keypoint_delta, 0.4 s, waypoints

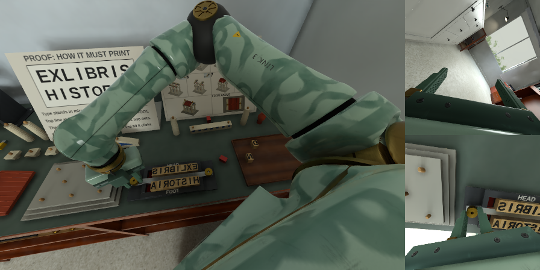R -206 398 146, 1 100 -1, 88 -1 47, 24. L -198 712 -539, 28 8 -96, -65 -71 -25, 110. Base. Head -38 51. Camera 1233, 0 78 63, 100 0 0

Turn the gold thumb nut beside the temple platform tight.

R499501501518500527480500475 L500500500500500500500500500 B500500500 E504502
